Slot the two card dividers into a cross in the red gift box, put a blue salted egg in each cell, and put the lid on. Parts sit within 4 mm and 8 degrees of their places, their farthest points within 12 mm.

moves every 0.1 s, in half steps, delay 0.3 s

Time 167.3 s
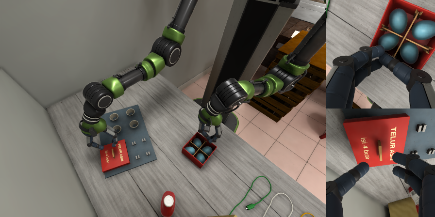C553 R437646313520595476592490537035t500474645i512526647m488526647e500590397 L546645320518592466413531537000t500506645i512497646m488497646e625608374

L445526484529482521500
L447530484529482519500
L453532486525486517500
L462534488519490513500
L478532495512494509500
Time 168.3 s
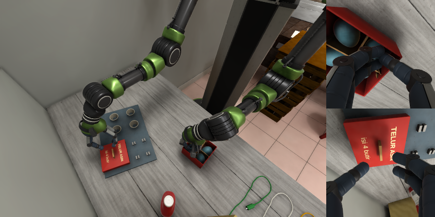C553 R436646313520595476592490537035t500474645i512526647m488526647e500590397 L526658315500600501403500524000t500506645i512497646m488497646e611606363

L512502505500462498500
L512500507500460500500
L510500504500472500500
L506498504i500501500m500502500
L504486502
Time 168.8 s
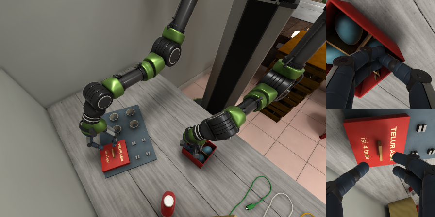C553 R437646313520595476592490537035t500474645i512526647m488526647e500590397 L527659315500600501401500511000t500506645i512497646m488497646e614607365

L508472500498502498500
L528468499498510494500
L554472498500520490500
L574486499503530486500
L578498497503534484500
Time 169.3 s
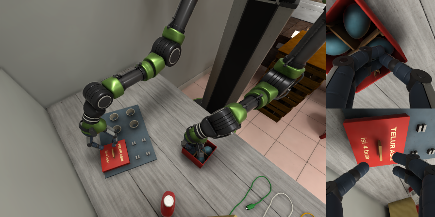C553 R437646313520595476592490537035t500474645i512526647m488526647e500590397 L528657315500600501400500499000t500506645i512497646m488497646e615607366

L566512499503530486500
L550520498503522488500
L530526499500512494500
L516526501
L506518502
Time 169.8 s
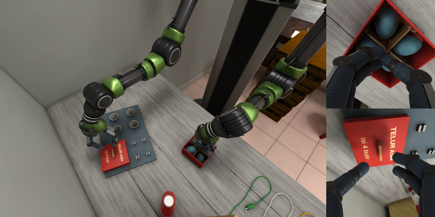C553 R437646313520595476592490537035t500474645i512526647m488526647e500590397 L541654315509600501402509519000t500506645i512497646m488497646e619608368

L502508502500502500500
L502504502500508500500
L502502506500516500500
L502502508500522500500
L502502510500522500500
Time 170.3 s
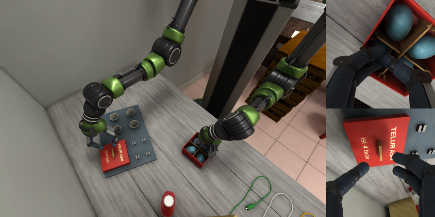C553 R437646313520595476592490537035t500474645i512526647m488526647e500590397 L545659315512599500404511524000t500506645i512497646m488497646e620608368

L502502506500516500500
L502500504
L502486502500504500500
L500472500500506500500
L492466492498518502500
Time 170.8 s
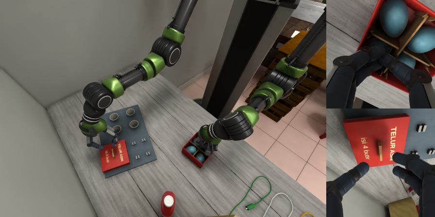C553 R437646313520595476592490537035t500474645i512526647m488526647e500590397 L545659316512599499408511537000t500506645i512498646m488498646e620608368

L487472485498530504500
L483484479496540504500
L483492477496544504500
L483498479496544506500
L483500479496544506500
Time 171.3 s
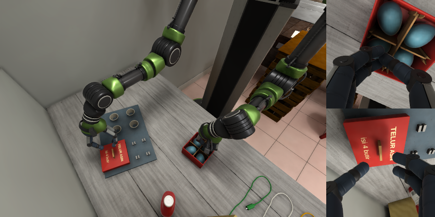C553 R437646313520595476592490537035t500474645i512526647m488526647e500590397 L544654315511599497412511546000t500506645i512497646m488497646e618607366

L483502479496544506500
L483504479496544506500
L485510481496540504500
L489516483498534504500
L494522490498522502500
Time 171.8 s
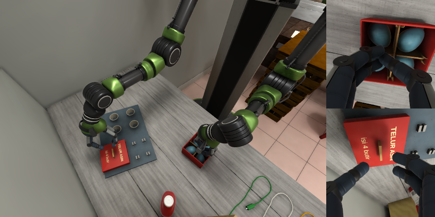C553 R437646313520595476592490537035t500474645i512526647m488526647e500590397 L540654310505599491431510572000t500506645i512497646m488497646e613606361

L498524496
L500518500
L500510502500498500500
L498502502500488500500
L496502502500478500500
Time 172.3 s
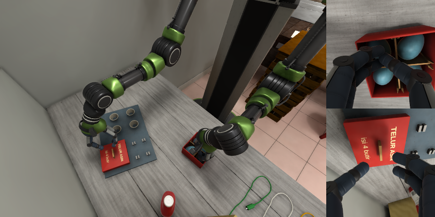C553 R437646313520595476592490537035t500474645i512526647m488526647e500590397 L538658307500599488449510585000t500506645i512497646m488497646e609605358

L494500500500470500500
L494500500500470500500
L496500500500478500500
L498498500
L500484500
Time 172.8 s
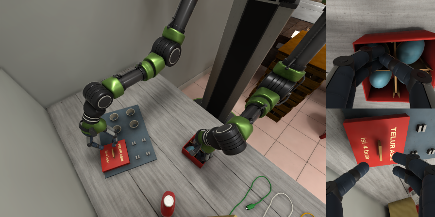C553 R437646313520595476592490537035t500474645i512526647m488526647e500590397 L537659307502599488440510580000t500506645i512497646m488498646e610605358

L502466502498496502500
L510444510490488500500
L519432519480476495500
L527432527474470493500
L529436531472466493500
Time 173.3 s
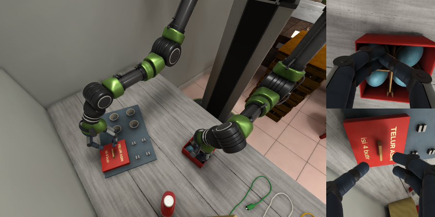C553 R436646313520595476592490537035t500474645i512526647m488526647e500590397 L536657307503599488433510573000t500506645i512497646m488497646e610605359

L532442535472466493500
L534446536472466495500
L533454531476472495500
L527462525482478495500
L517476517
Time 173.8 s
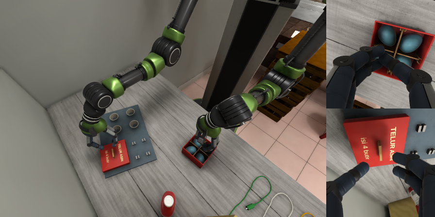C553 R437646313520595476592490537035t500474645i512526647m488526647e500590397 L541643312511596473420525555000t500506645i512497646m488497646e616607367

L510488508496494498500
hold
hold
hold
hold
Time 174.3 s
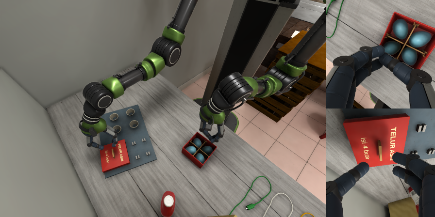C553 R437646313520595476592490537035t500474645i512526647m488526647e500590397 L546636316519591464414533539000t500506645i512497646m488497646e621608371

R506510496504500502500t500505500i500495500m500494500
R510524492508502504500
R515540487514502507500t500505500i500495500m500494500
R517550485516500507500t500505500i500495500m500494500
R513548487514500505500t500505500i500495500
R508542490t500503499i500497499m500497499
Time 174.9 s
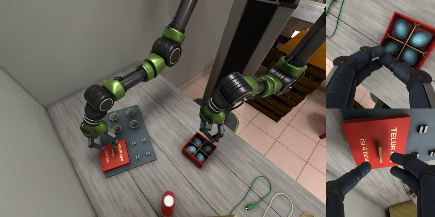C553 R437649313519596479593490536027t500478645i512522647m488521647e500590396 L546636316519591464414533539000t500506645i512497646m488497646e621608371

R504534494t500502500i500497500m500499500
R504528496500500502500
R504518498
hold
hold
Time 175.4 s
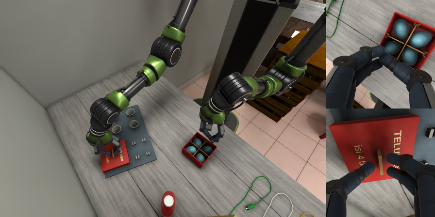C553 R439659310517598486593489536017t500483645i512517646m488516647e500587391 L546636316519591464414533539000t500506645i512497646m488497646e621608371

hold
Rt500504500i500495500m500495500 L516500499
R502494502t500505500m500494500 L534502498
R502482502i500494500m500494500 L564506493
R506464502t500505500i500494500m500494500 L587506490
R524442501500496500500t500505500i500494500m500494500 L607510487
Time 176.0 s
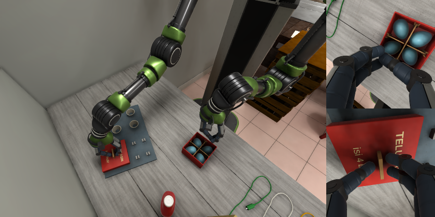C553 R439660310516598486593490536015t500484645i512515647m488516647e500586391 L546636316519591464414533539000t500506645i512497646m488497646e621608371

R548430502500492500500t500505500i500494499m500494499 L615510485
R578428503500486502500t500504498i500496498m500496498 L613510485
R602436506500484502500t500511494i500491495m500492495 L603508487
R616448505500482500500t500518490i500486493m500487493 L581506490
R622458505500480500500t500519489i500484492m500487493 L556504492
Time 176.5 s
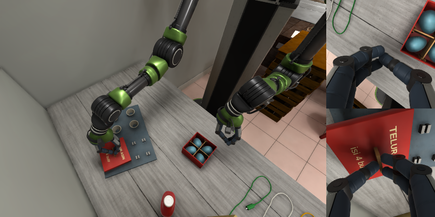C553 R442652310516598486592490537001t500490646i512508647m488507647e503589393 L564637314519591464414533539000t500506645i512497646m488497646e633608379

R626468506502478500500t500517491i500482491m500489495 L530502495
R626474506502478500500t500515492i500480490
R626474506502478500500t500514492i500486493
R626478506500478500500
R628482506500478500500
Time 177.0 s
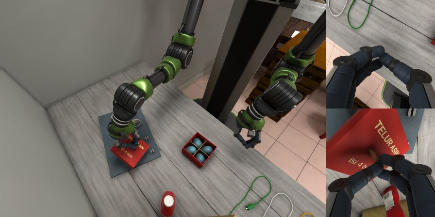C553 R466641311516598488587492550000t500496642i512505646m488501643e516598401 L581639312519591464414533539000t500506645i512497646m488497646e639607388

R628486508500478500500
R628490508502480500500
R626492506500482500500
R620498505500484500500
R610504505500486500500
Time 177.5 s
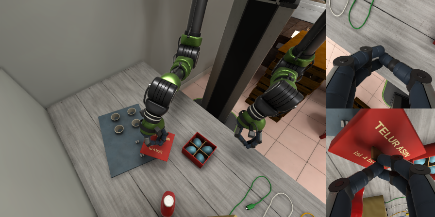C553 R494637313517598491577493563000t500496642i512504645m488501644e526603408 L581639312519591464414533539000t500506645i512497646m488497646e639607388

R584512506500488500500
R556516504
R528514503
hold
Rt500509496i500491496m500495498
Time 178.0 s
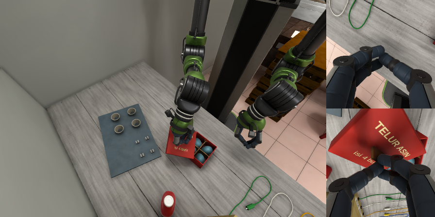C553 R519637314516598494569493572000t500496642i512504645m488501644e534605413 L581639312519591464414533539000t500506645i512497646m488497646e639607388

Rt500503499i500496498m500499500
hold
hold
hold
R498498502
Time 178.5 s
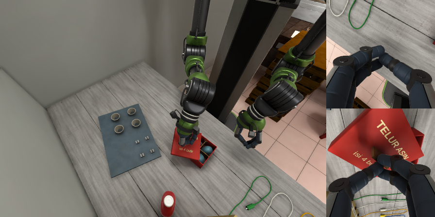C553 R522639314517598494568493573000t500495643i512504645m488501644e535605414 L581639312519591464414533539000t500506645i512497646m488497646e639607388

hold
hold
hold
R500494502
R500490502
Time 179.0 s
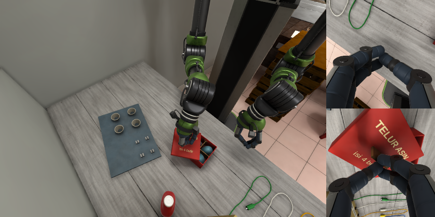C553 R522639314517598494568493573000t500495643i512504645m488502644e534605414 L581639312519591464414533539000t500506645i512497646m488497646e639607388

R504488502500502500500
R508490500500504500500
R514492501500508500500
R518494501500512500500
R524494499500516500500
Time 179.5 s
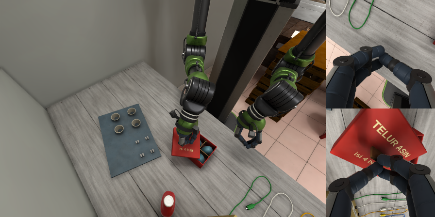C553 R522638315517598494569493572000t500495643i512504645m488502644e534605413 L581639312519591464414533539000t500506645i512497646m488497646e639607388

R528496499500520500500
R532498497500522500500
R534500500500524500500
R536498500500524500500
R536498500500524500500
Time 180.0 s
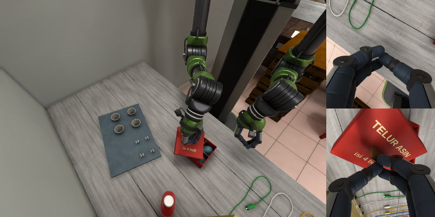C553 R526637314516598492575493566000t500495643i512504645m488502644e536605413 L581639312519591464414533539000t500506645i512497646m488497646e639607388

R534498500500522500500
R530500499500520500500
R526500499500518500500
R520498501502514500500
R514498501500510500500
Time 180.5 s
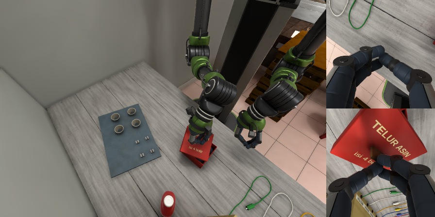C553 R533637314515598489586493551000t500495643i512504645m488502644e538605412 L581639312519591464414533539000t500506645i512497646m488497646e639607388

R508498500
hold
R502498502
hold
hold
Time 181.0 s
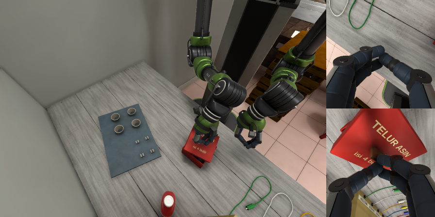C553 R538637313513598488590493542000t500495643i512504645m488502644e540604410 L581639312519591464414533539000t500506645i512497646m488497646e639607388

R500502504496500500500
R500506508492500498500
R499512512486500497500
R497516516482502497500
R497518514480500497500
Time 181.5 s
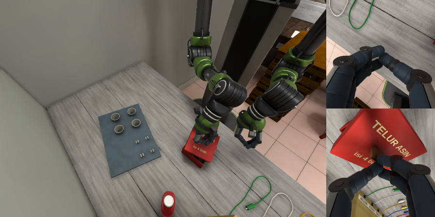C553 R538637313514598488590493542000t500495643i512504645m488502644e540604411 L581639312519591464414533539000t500506645i512497646m488497646e639607388

R497516512480500497500
R500516510482500497500
R500514506486500497500
R500512504
R500508502
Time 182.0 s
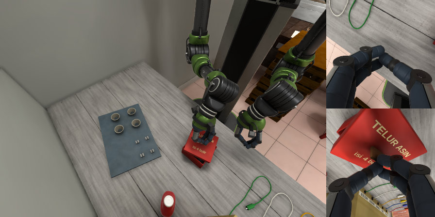C553 R537640315516596476590496543000t500495643i512504645m488502644e539607420 L581639312519591464414533539000t500506645i512497646m488497646e639607388

R500506502
hold
hold
hold
Rm500498499
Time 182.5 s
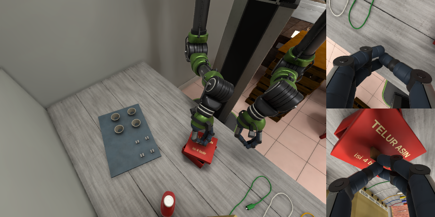C553 R537643316517594470590497543000t500495643i512504645m488502644e538607424 L581639312519591464414533539000t500506645i512497646m488497646e639607388

Rt500500499i500500499m500502500
Rt500493502i500507501m500509502
Rt500488502i500512501m500514502
Rt500489502i500511502
Rt500493501
hold
Ri500502500
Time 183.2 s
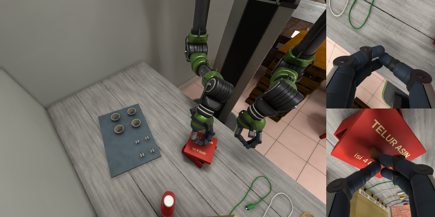C553 R537643316517594470590497543002t500490644i512509645m488509646e538607424 L581639312519591464414533539000t500506645i512497646m488497646e639607388

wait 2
R500498502500498500500
R500496500502488500500
R500496500506476502500
R498496500508466502500
R498498500508462504500
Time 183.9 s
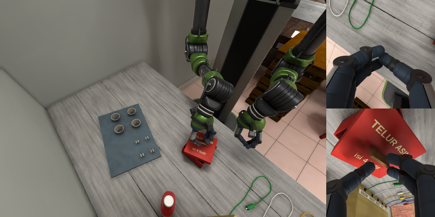C553 R537643316517594470590497543016t500483645i512517646m488516646e538607424 L581639312519591464414533539000t500506645i512497646m488497646e639607388

R498500500508460502500
R498500500510460502500
R500500500510460502500
R498500500508460504500
R498502500508460504500
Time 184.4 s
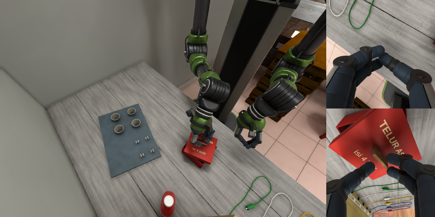C553 R537643316521596480578496563017t500483645i512517646m488516646e538607422 L581639312519591464414533539000t500506645i512497646m488497646e639607388

R498502500508462502500
R500500500510462502500
R500500500508464502500
R500500500506474502500
hold
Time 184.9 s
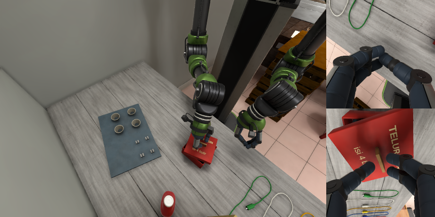C553 R537644316522597493556493583017t500483645i512517646m488516646e537606418 L581639312519591464414533539000t500506645i512497646m488497646e639607388

hold
hold
R502506502500500500500
R504514502
R504518504500498500500
R504516502
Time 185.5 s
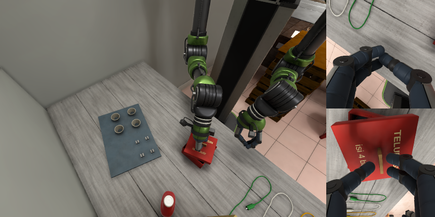C553 R537644315522598501541490591017t500483645i512517646m488516646e536606415 L581639312519591464414533539000t500506645i512497646m488497646e639607388

R502510502
R502506502
R502502502
hold
hold
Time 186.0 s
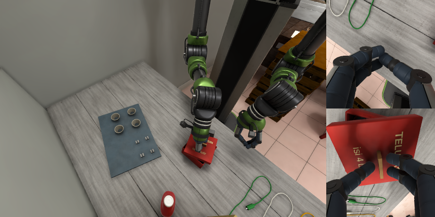C553 R537647315522598501540490591017t500483645i512517646m488516646e536606416 L581639312519591464414533539000t500506645i512497646m488497646e639607388

hold
Rt500504500i500495500m500495500
hold
Rt500504500
Rt500504500i500495500m500495500
Rt500504500i500495500m500495500
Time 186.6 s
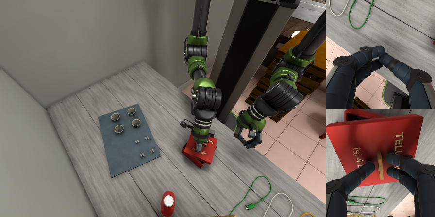C553 R537647316522598501540490591015t500483645i512516646m488516646e536606416 L581639312519591464414533539000t500506645i512497646m488497646e639607388

Rt500504500i500495500m500495500
Rt500499500i500495500m500495500
Rt500504498i500497498m500497498
Rt500512494i500492496m500492496
Rt500520490i500487493m500487493
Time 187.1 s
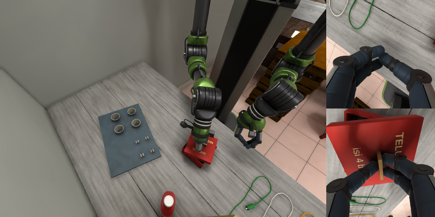C553 R537647316522598501540490591003t500489646i512509647m488509647e536606416 L581639312519591464414533539000t500506645i512497646m488497646e639607388

Rt500520489i500486493m500486493
Rt500519490m500485493
R500496502i500486493
R500488502
R500484502500506502500
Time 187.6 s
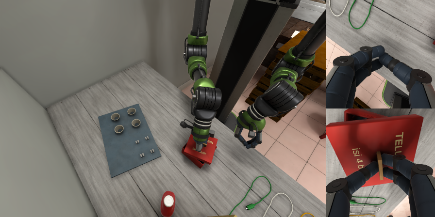C553 R537647316522598501540490591000t500491644i512508646m488508646e536606416 L581639312519591464414533539000t500506645i512497646m488497646e639607388

R502482502500518502500
R504486500500528504500
R506486500498534506500
R506488502500536506500
R506488502500536506500
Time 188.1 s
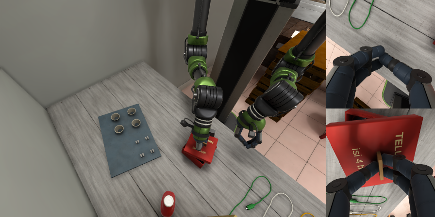C553 R537645316521598501544490589000t500491644i512508646m488507646e537606416 L581639312519591464414533539000t500506645i512497646m488497646e639607388

R504490502500530506500
hold
hold
hold
hold
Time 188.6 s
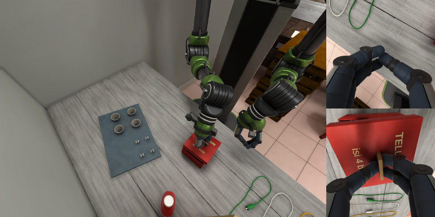C553 R538643315517599495565493575000t500491644i512508646m488507646e538606416 L581639312519591464414533539000t500506645i512497646m488497646e639607388

R500504502502500500500
R502508502
R502512502504500500500
R502514502
R500516502
R500514502
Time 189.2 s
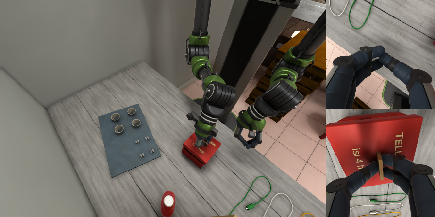C553 R538644315515599495568493573000t500491644i512508646m488507646e538606415 L581639312519591464414533539000t500506645i512497646m488497646e639607388

R496510502
R492506502498500498500
R490506502498500494500
R492508502500500492500
R496510502500500490500
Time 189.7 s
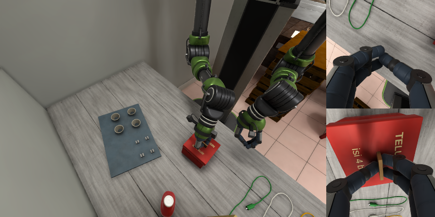C553 R538647315515599497568492573000t500491644i512508646m488507646e538606415 L581639312519591464414533539000t500506645i512497646m488497646e639607388

R498510502500500490500
R498508502
hold
hold
hold
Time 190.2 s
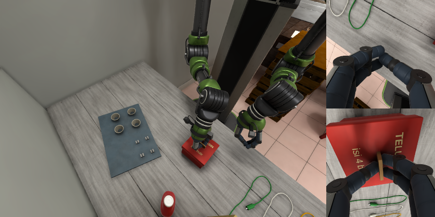C553 R537649315521598497567488573000t500491644i512508646m488507646e537606415 L581639312519591464414533539000t500506645i512497646m488497646e639607388

R502504502t500517491i500485493m500485492
R502508502
R502512502
R500514502
R500514502
R500514502
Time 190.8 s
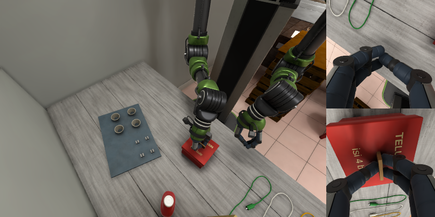C553 R537649315522597497567487573000t500491644i512507646m488507646e537606416 L581639312519591464414533539000t500506645i512497646m488497646e639607388

R502514502
R502514502
R502516502
R500518502
R500522502
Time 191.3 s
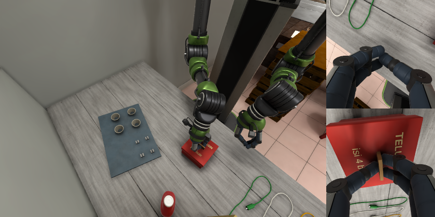C553 R537652315522597497567487573000t500491644i512508646m488507646e537606416 L581639312519591464414533539000t500506645i512497646m488497646e639607388

R500526504
R502530504
R502534504
R502538504
R502540504
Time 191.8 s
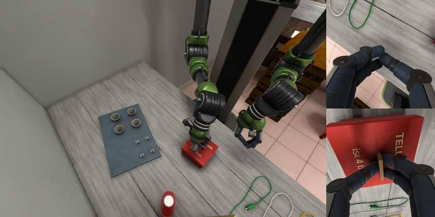C553 R537653315522597496567488573000t500491643i512508645m488508646e537606415 L581639312519591464414533539000t500506645i512497646m488497646e639607388

R498502498500500500500
hold
hold
hold
hold
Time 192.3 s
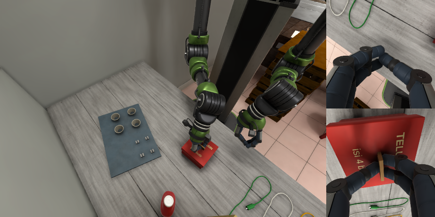C553 R537653315522597496567488573000t500492643i512509645m488508645e537605415 L581639312519591464414533539000t500506645i512497646m488497646e639607388

R500504502
hold
Rt500514493i500488495m500488495
Rt500506498i500495499m500495499
R500502502t500499500i500501500m500501500
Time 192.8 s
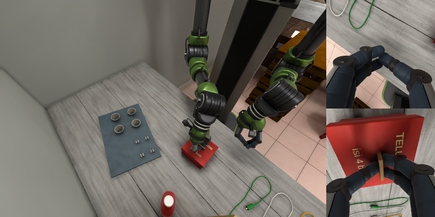C553 R537652315522597496567488573000t500491643i512508645m488508645e537606415 L581639312519591464414533539000t500506645i512497646m488497646e639607388

Rt500498500i500502500m500502500
R500500502t500497500i500503500m500503500
Rt500496500i500504500m500504500
R502496502t500485501i500514501m500513500
R502486502t500478502i500519501m500516501
R502472502t500476502i500514501
R500450508
R501432520t500499500m500503500
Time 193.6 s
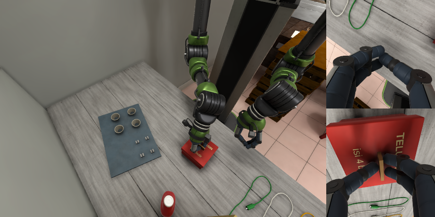C553 R537652315522597496567488573011t500486643i512514646m488514646e537606415 L581639312519591464414533539000t500506645i512497646m488497646e639607388

R502420540t500505500
R503418560t500506500
R505426572t500504500
R505438572
R503454560 L500500502
